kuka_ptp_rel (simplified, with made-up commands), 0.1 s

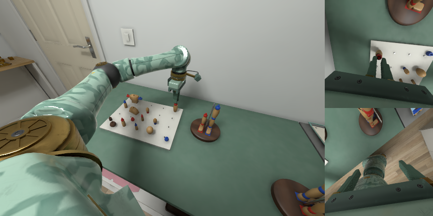R joints 135 44 -81 124 -100 126 -139, 379 -161 263, 0 0 -100, 0 -100 0, 110. L joints 100 58 -77 87 128 -121 2, 574 375 90, -1 0 -100, -93 -36 1, 13. Torso joints 181. Base. Head 48 40. Camera 198 63 441, 51 57 -64, 74 -67 0

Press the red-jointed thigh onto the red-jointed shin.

L: PTP_REL {A1 -0.91, A2 -0.04, A3 0.73, A4 0.02, A5 -0.55, A6 0.11, A7 -0.11}
